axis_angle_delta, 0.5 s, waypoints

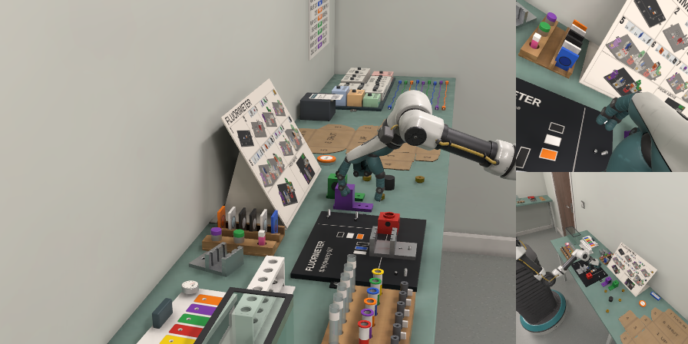R 501 -425 91, 0 0 -100, 91 -42 0, 62, tips 16 8 125, 24 85 126, 7 85 126, -10 40 64, -22 40 57. Base. Camera 566 1056 670, 11 -94 -34, -99 -10 -3

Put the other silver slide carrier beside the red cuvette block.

position: 8.9 0.1 0.0; rotation: 0.00 0.00 -1.00 20.8; gripper: 6.2; thumb: 0.0 0.0 0.0; index: 0.0 0.1 0.0; middle: 0.0 0.1 0.0; ring: 0.0 0.0 0.1; little: 0.1 -0.1 0.3
base: 0.0 0.0 0.0
